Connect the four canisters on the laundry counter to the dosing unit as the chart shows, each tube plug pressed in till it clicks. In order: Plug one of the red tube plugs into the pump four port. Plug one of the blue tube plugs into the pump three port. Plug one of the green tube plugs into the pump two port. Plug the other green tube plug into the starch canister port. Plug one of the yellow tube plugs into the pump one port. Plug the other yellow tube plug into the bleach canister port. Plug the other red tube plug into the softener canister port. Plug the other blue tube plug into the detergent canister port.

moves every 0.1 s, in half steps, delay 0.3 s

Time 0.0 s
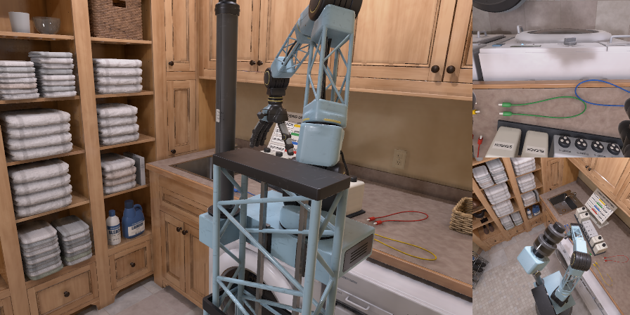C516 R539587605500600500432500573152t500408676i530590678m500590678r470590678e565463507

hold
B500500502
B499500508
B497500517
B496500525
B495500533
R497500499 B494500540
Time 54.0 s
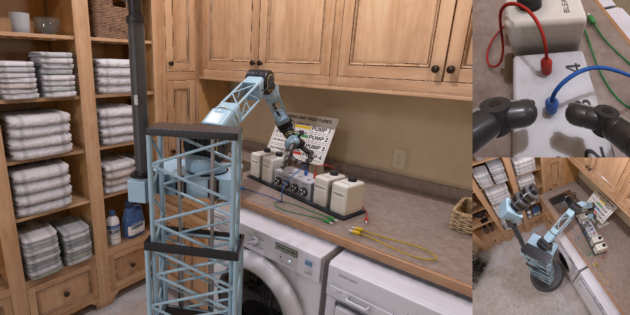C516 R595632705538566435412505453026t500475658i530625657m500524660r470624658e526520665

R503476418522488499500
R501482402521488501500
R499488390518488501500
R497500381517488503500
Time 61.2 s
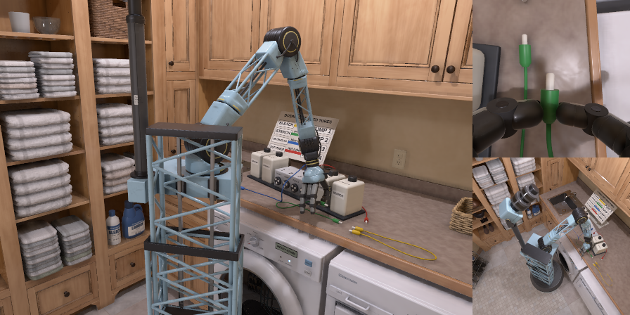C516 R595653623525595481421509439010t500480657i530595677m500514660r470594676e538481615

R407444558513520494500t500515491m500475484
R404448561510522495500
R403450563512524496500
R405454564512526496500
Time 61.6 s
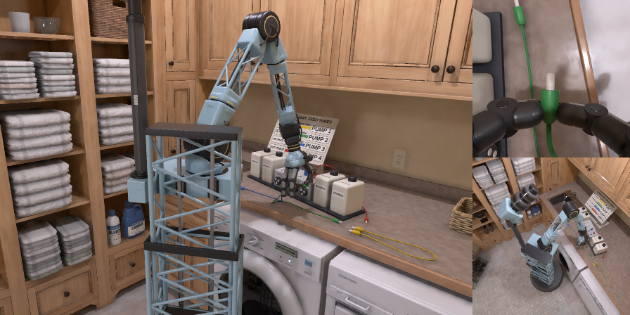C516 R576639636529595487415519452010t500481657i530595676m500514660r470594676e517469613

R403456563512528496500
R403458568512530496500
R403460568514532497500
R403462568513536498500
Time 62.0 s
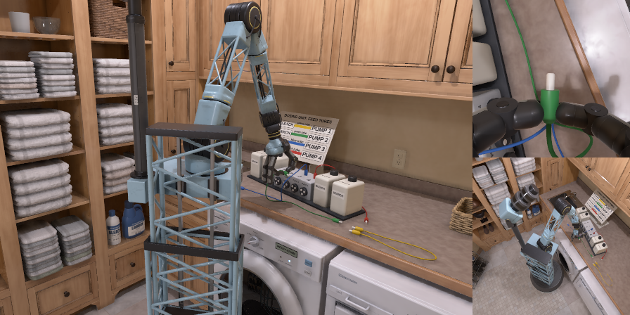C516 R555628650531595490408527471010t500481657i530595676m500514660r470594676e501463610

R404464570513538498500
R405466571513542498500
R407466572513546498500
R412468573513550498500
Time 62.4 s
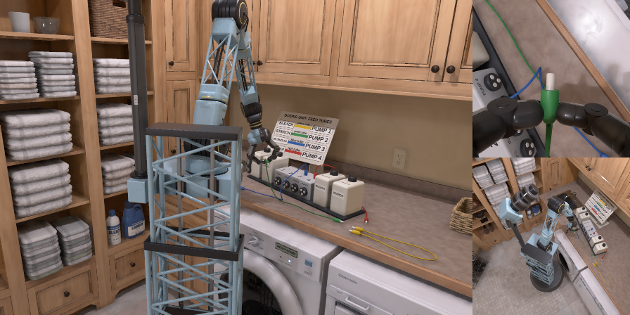C516 R534620665531595491405531499010t500481657i530595676m500514660r470594676e489460609

R415470575513556498500
R419474575514562497500
R428476573512566496500
R442480568512570496500
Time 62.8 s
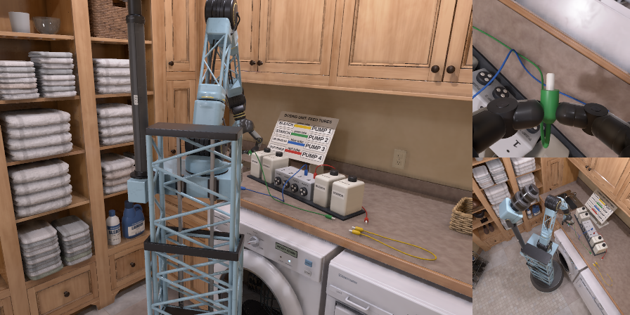C516 R514613681530595489413532538010t500481657i530595676m500514660r470594676e482461613

R459484564512574496500
R478488557510578495500
R498492550507580492500
R528500543505578491500
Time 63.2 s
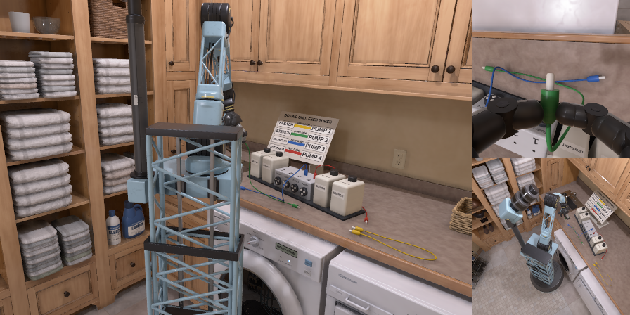C516 R501608696526595483446529579010t500481657i530595676m500514660r470594676e477465623

R559506533503574490500
R588510525500570488500
R602512520498566487500
R612518516498560487500
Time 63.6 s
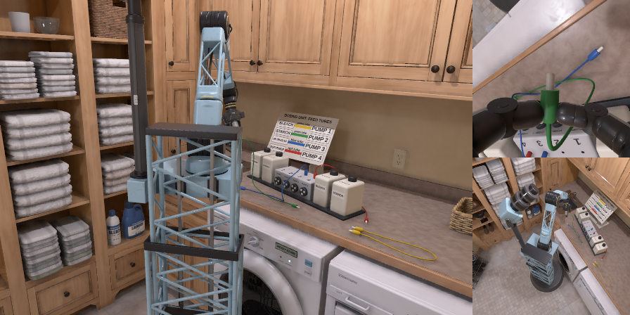C516 R506607705519594473502527596010t500481657i530595676m500514660r470594676e477471634

R614520513498556487500
R617522508497552486500
R620526507495550485500
R617530508494548482500
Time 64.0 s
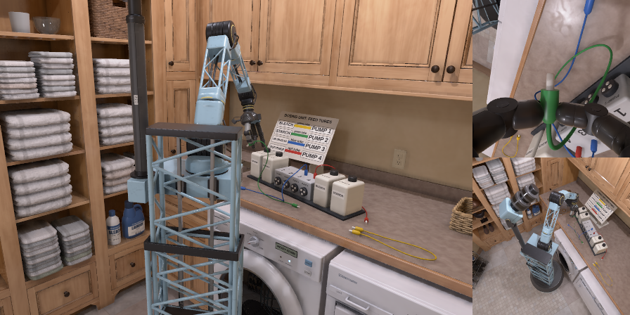C516 R529611709512592463548527583009t500481657i530595676m500514660r470594676e485481646

R616532505494548482500
R613536503494548482500
R613540503493546481500
R606546503489548479500
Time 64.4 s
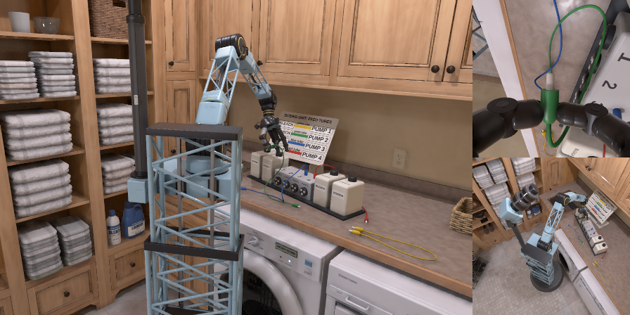C516 R555617710507589455579523558009t500481657i530595676m500514660r470594676e496495659

R599552502489548479500
R579556501490544478500
R559556498489540479500
R535552500490534482500
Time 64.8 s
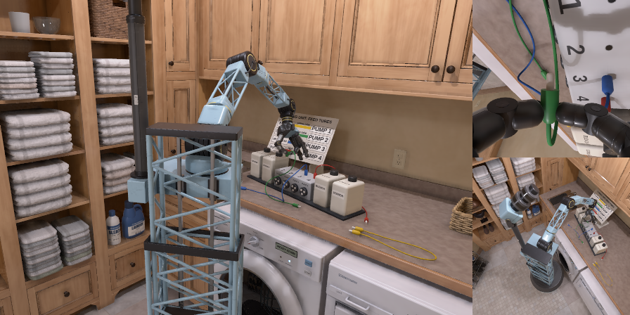C516 R578626710501585447596514523009t500481657i530595676m500514660r470594676e509515670

R519544500492526486500
R508526498496514491500
hold
Rm500477485
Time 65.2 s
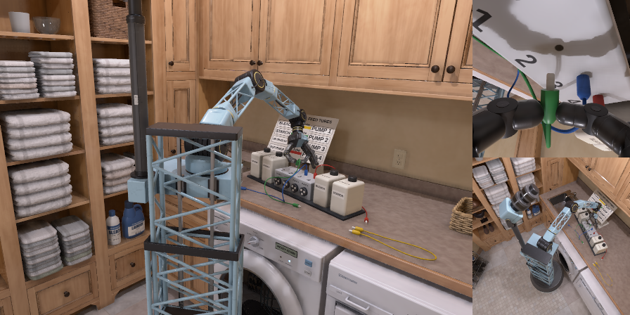C516 R587638710496580441600502496010t500481657i530595676m500514660r470594676e516533676

Rt500512494i500498501m500481489r500498501
R500502500t500508496i500496502m500487493r500496502
R500504504494500499500t500507496i500497501m500488494r500498501
R499506509485500498500i500499500
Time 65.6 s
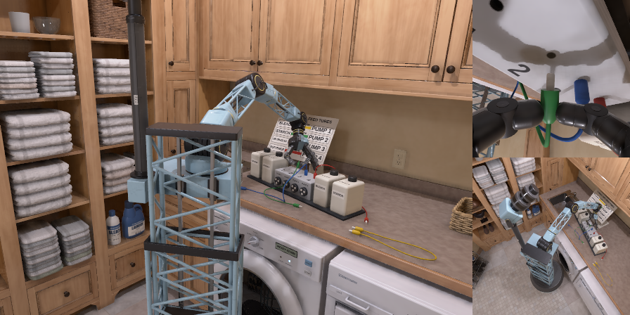C516 R587639709497580441600500494010t500481657i530594676m500514660r470594677e516534676

R500508512482498499500t500508496i500502499m500487493r500502499
R499506509484498500500t500510495m500484491
R498502503488500500500
R500500500t500508496m500486493
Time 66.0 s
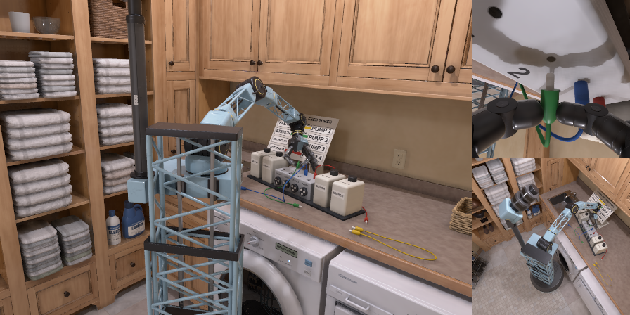C516 R587640711498575434600499495010t500481658i530592677m500514660r470592678e517541678

Rm500488493
hold
R500500500
R500504504490500501500
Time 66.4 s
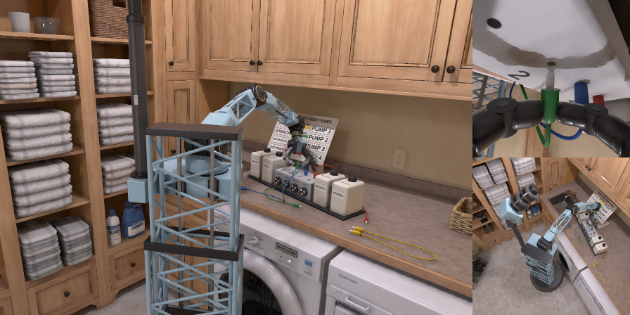C516 R587640711497572430600499495010t500481658i530593677m500514660r470594677e518546679

R501510510480502502500
R501516510481502500500t500509496i500501499m500485492r500501499
R500514504t500511495m500483490
R497508498
